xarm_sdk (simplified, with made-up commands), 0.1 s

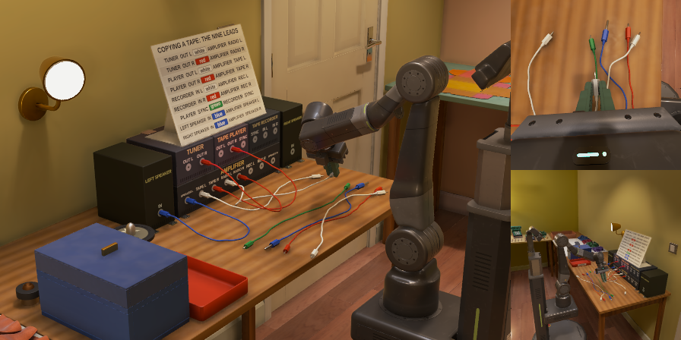R 407 -147 895, 7 -50 -86, -99 -13 0, 11. Base. Camera -775 1728 1738, 58 -74 -35, -79 -62 -1
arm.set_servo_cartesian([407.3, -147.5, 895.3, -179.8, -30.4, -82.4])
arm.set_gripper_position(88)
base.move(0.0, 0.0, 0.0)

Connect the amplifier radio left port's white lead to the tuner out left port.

arm.set_servo_cartesian([382.6, -99.1, 905.2, -180.1, -30.0, -73.7])
arm.set_gripper_position(0)
base.move(0.2, 0.0, 0.0)
